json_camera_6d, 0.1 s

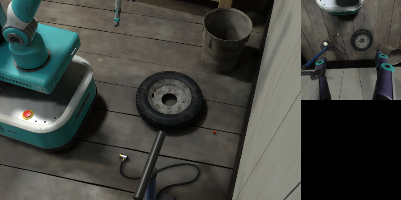R -85 -291 1132, 0 57 82, 32 -78 54, 106, tips 0 -63 122, 10 62 123, -10 62 123. Camera 1482, 0 -57 -82
{"arm": {"position": [-0.085, -0.291, 1.132], "rotation": [-0.946, -0.266, 0.184, 0.323, -0.780, 0.537], "gripper": 0.106, "thumb": [0.000, -0.063, 0.122], "index": [0.010, 0.062, 0.123], "middle": [-0.010, 0.062, 0.123]}}

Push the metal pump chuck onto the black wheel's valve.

{"arm": {"position": [-0.085, -0.291, 1.132], "rotation": [-0.946, -0.266, 0.184, 0.323, -0.780, 0.537], "gripper": 0.106, "thumb": [0.000, -0.063, 0.122], "index": [0.010, 0.062, 0.123], "middle": [-0.010, 0.062, 0.123]}}
